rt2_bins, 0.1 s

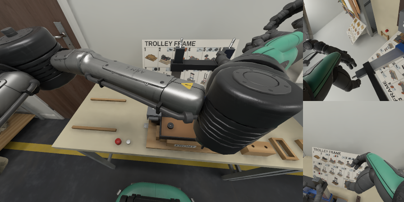R 503 -274 1116, 15 57 -81, 99 -6 14, 44, tips 15 17 124, 24 76 125, 6 76 125, -10 40 66, -21 39 59. L 442 -161 1086, 100 1 -9, -1 100 -2, 38, tips 15 -20 125, 24 -73 125, 7 -74 126, -10 -40 65, -22 -39 59. Base. Head 5 35. Camera 190 8 1195, 66 7 -75, 9 -100 -2

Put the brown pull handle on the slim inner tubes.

0 128 128 128 128 128 128 138 128 128 128 128 128 128 128 128 128 128 128 128 128 128 128 126 128 130 128 128 128 153 128 128 128 128 128 128 128 128 128 128 128 128 128 128 128 128 128 128 128 128
